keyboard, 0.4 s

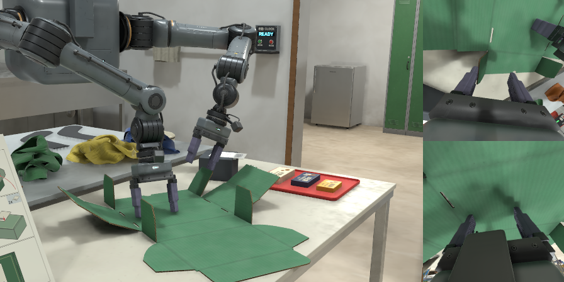R -128 446 1328, 15 96 -25, 85 0 52, 88. L -22 369 1538, -33 92 -19, -79 -38 -47, 66. Base. Camera 465, 1 19 98, 100 -3 0

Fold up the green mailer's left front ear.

L> a34 r8 s19 k5 j8 x1
